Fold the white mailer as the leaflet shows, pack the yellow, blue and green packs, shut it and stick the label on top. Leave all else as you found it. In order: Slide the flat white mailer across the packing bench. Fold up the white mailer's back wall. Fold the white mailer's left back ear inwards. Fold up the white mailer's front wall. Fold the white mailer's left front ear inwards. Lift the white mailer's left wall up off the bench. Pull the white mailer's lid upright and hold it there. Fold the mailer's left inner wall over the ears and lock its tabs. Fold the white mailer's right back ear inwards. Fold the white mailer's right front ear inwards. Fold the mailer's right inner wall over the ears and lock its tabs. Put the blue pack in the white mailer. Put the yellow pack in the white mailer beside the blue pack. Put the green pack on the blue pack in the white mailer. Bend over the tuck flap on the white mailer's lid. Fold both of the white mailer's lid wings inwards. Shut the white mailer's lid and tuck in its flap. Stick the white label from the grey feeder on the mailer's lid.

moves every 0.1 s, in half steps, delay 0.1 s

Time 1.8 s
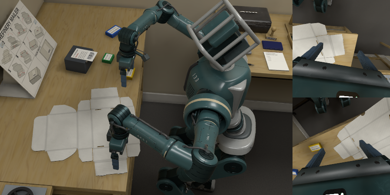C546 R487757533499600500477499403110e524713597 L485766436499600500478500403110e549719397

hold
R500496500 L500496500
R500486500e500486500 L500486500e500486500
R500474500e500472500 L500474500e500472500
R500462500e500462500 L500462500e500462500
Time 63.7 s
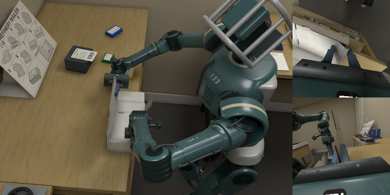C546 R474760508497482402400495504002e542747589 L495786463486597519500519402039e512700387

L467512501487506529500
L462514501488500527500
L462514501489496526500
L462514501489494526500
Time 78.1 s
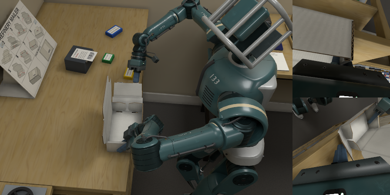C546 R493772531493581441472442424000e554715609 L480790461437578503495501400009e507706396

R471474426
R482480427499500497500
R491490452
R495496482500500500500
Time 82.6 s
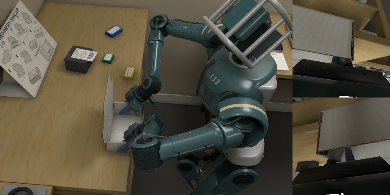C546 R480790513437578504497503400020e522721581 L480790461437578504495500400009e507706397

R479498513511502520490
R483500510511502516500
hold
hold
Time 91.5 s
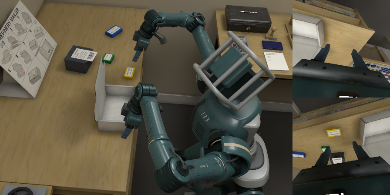C546 R494755569466594502494500400070e566735611 L487754458465594502495500400070e526715386

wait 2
B500497500
B500492501
B500484502
B500477502
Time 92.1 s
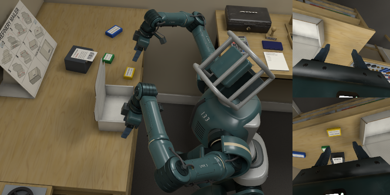C546 R494755570466594502494500400070e566735612 L487754459465594502495500400070e526715387

B500472503
B499469503
B499467504
B500468504
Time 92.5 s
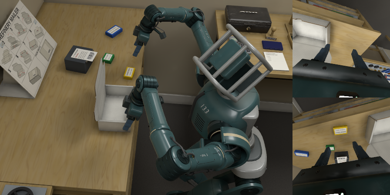C546 R494755582466594502495500400070e566735626 L488754471465594502495500400070e528715401

B500471503
B500476502
B500482502
B500490501
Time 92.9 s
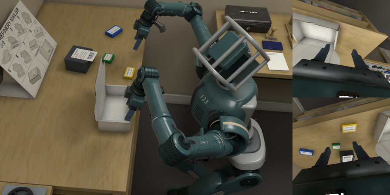C546 R494755593466594501496500400070e565735637 L489754482465594501496500400070e530715411

L498502499501500498500
hold
L501500498
hold
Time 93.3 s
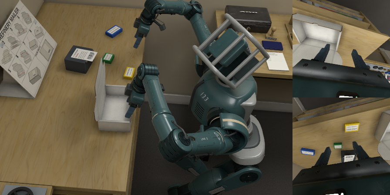C546 R494755594466594501496500400070e565735637 L489754483466594502497501400070e530716412

hold
hold
R484510537500510500540
R469520576501520503500
R462528597501524503500
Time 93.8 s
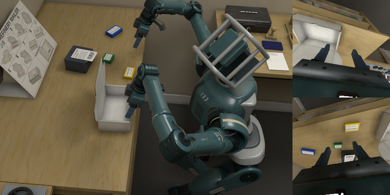C546 R492757599466594503491500400075e566737638 L489754483466594502496501400070e530716412

R462526595501524503500
R461524592501524503500
R461524592501524503500
R461526592501524503500
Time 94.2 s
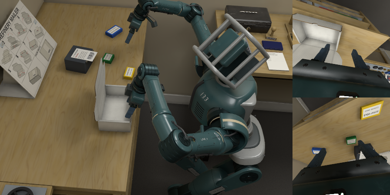C546 R485761617465593509476500403106e567740639 L489754484466594502496501400070e530716412

R461526594502524505500e498500499
R461524594502524505500
R461522592501524503500
R461524592501524503500
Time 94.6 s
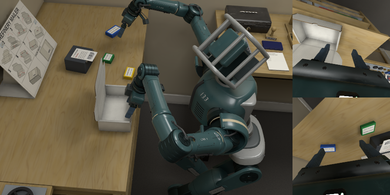C546 R477767637465592515460500408110e566741639 L489754484466594502496501400070e530716412

R461524592503524503500
R461524592503524503500
R464522587503522503500
R476514555501514503500
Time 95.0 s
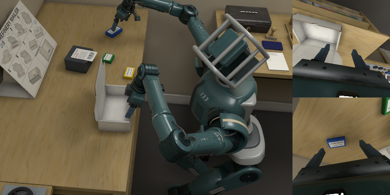C546 R468773659468592523443500418110e557740636 L489754484466594502496501400070e530716412

R489504519501506503500
hold
hold
hold
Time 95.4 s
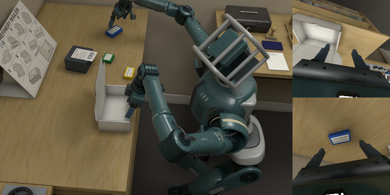C546 R466774664468591525439500421110e556740635 L489754483466594502496501400070e530716412

hold
hold
R499500497
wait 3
R489532510
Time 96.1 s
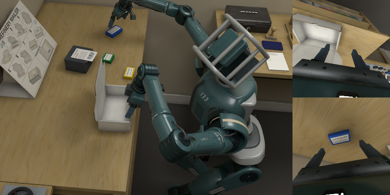C546 R466774663468591525439500421110e556740635 L489754484466594502496501400070e530716412

R480564520
R476578524500498500500
R477570523
R479556517
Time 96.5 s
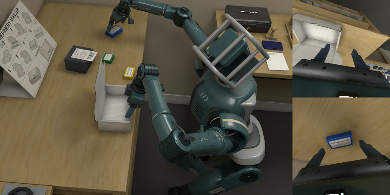C546 R462786667468591525440500420110e551745634 L489754484466594502496501400070e530716412

R484540511
R493520506
hold
hold
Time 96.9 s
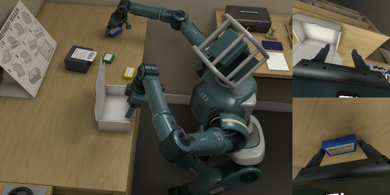C546 R460793669468591525440500420110e549747633 L489754484466594502496501400070e530716412

R500498500500500500492
hold
R498500499500500500492
R498500499500500500492
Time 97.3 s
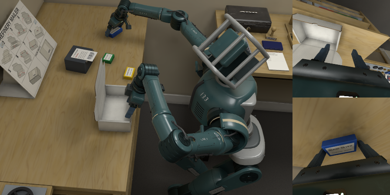C546 R460793669468591525440500420098e549747633 L489754484466594502496501400070e530716412

R500500500500500500492
R500500500500500500492
R500500500500500500492
hold
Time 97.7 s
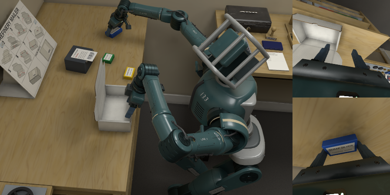C546 R460793669468591525440500420090e549747633 L489754484466594502496501400070e530716412

R500500500500500500492
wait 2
R503466497 L501502494
R510430493 L502502486501500498500
R520400480e521458503 L504502480
R530396467e530460507 L505504483499500497500
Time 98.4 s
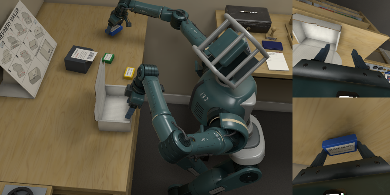C546 R461784668468591525440500420090e551742633 L489754482467594502497501400070e531717409

R538406449500498500500 L505504485499500497500
R544424430 L504504482499500497500
R548438416500498500500 L504504482
R549444408500496500500 L505504483501500498500
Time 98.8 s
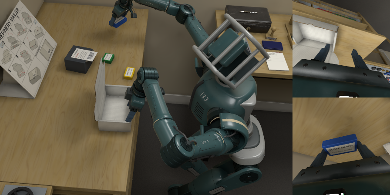C546 R469766656467591524441500419090e560738636 L490755478468595501496500400070e532718407

R546452405498496499500 L503502484501500498500
R542458400498494499500 L503502484499500497500
R534466393501492498500 L504504482499500497500
R527476389501490498500e500484496 L504504482
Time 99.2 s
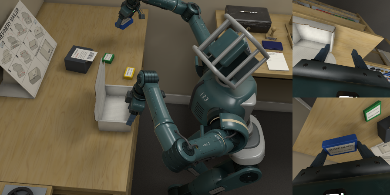C546 R478757636466591523444500417090e564737637 L491756475470595501496500400070e533719404

R519486384500488500500e493476490 L504504482501500498500
R512492383498488499500 L504504482499500497500
R509496381498486499500 L504504482499500497500
R509498381500486500500 L503504484
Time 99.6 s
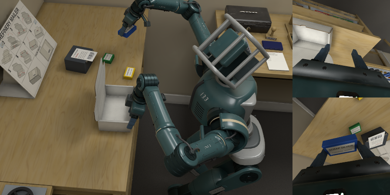C546 R481754615465591521450500414090e562733636 L492757471471596501496500400070e534721402

R508500383500486500500 L503504484501500498500
R509498381500486500500 L503502484
R508498383500486500500e460464463 L503502484499500497500
R509498381500486500500e458460457 L505504483499500497500
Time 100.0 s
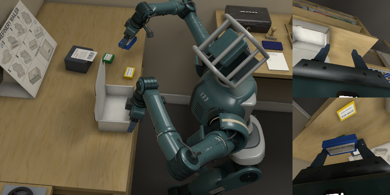C546 R483754587463591517460500408090e552726628 L492757468472596502496500400070e536723399

R508496383498486499500e454464451 L504504482
R508496383498486499500e454464445 L504504482501500498500
R510498384500486500500 L504504482500500496500
R508496383500486500500 L505502483
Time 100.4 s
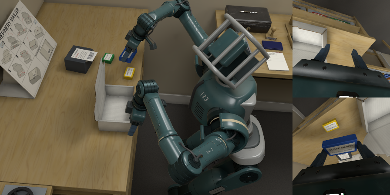C546 R484754566462591513468500405090e545720620 L493758464474597501496500400070e537724397

R507498385500486500500 L503502484
R509498386500486500500 L503504484501502498500
R510496384499486502500e464472418 L503504484
R508496383499486502500e468474414 L505502485499500497500
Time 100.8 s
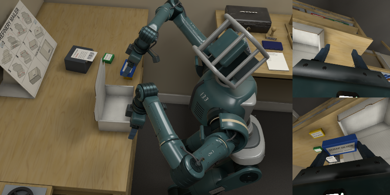C546 R486754538461591509479501402090e533713601 L494759460476597502496501400070e540726394

R504502386500486500500e469482412 L505502483
R496512395500486500500e469492416 L504504482499500497500
R473536438500486500500e473514453 L503504484
R449560491497486501500e475536498 L503504484501500498500
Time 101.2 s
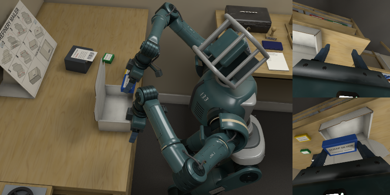C546 R486756515460591505489501401090e527711584 L495760457478597501496500400070e541728392

R438572536498490499500 L502502486501500498500
R441566555500494500500 L502502486499500497500
R463540540 L502502490
R487514520
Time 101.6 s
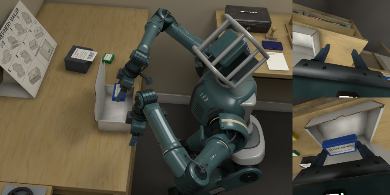C546 R474770521460592502495500400090e523720591 L495760454479598501496500400070e543729391

hold
hold
hold
R500498500
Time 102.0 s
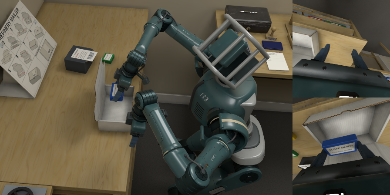C546 R474771522460591502496500400090e523720591 L495760453479598501496500400070e543729391

R498512499
R494540499
R493560501
R494566499500498500500
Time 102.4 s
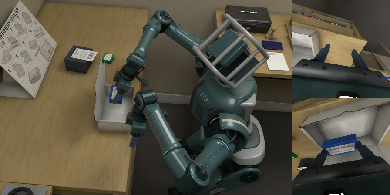C546 R473776522460591502495500400090e522722591 L495760453479598501496500400070e543729391

R494560499
R494554499
R496544500
R500532500
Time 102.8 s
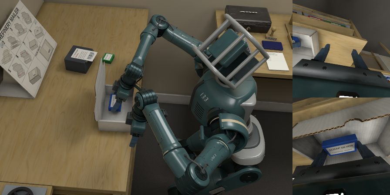C546 R471790522460591502496500400090e519729591 L495760453479598501496500400070e543729391

R501520498500500500511
hold
hold
hold
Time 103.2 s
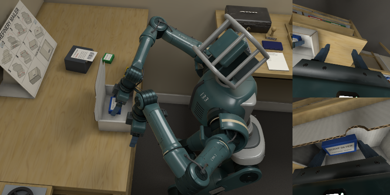C546 R472793522459591502496500400101e518730591 L495760453479598501496500400070e543729391

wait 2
R502470501e508480501
R504436502e514466502
R511406500e520458504
R520396500499500502500e524454504
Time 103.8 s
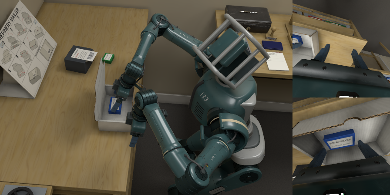C546 R473781522459591502496500400101e521724591 L495760453479598501496500400070e543729391

R528392501496504505500e530450507
R533394504495508507500
R540396504495510511500
R545398507494510513500
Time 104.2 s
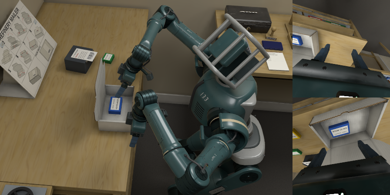C546 R478761523456590501493497400101e526717593 L495760453479598501496500400070e543729391

R545398511492514514500
R543406517490520513492
R534434526492528508500
R521466536493534501500e530478511
